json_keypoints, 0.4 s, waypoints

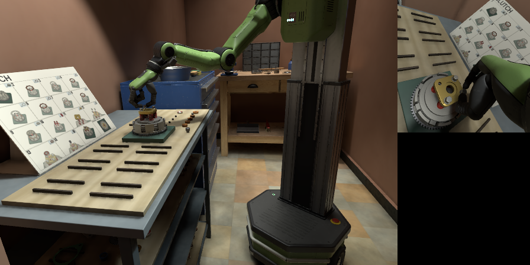R 713 -252 932, 0 0 -100, 97 -24 0, 5, tips 18 31 107, 19 57 107, 7 45 63, -10 44 55. Base. Camera 1144 554 1121, -62 -72 -31, -75 66 -5
{"arm": {"points": [712.9, -252.1, 1051.9, 700.6, -249.1, 932.0, 724.5, -254.9, 931.9], "thumb": [17.7, 31.2, 107.4], "index": [18.8, 56.9, 106.7], "middle": [6.8, 44.7, 62.8], "ring": [-10.1, 43.6, 55.5]}, "base": [0.0, 0.0, 0.000]}

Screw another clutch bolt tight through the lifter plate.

{"arm": {"points": [713.3, -252.4, 1052.3, 701.6, -249.2, 932.3, 724.2, -254.7, 932.2], "thumb": [17.7, 31.2, 106.1], "index": [18.8, 54.9, 107.9], "middle": [5.8, 43.7, 73.8], "ring": [-10.1, 40.6, 66.5]}}
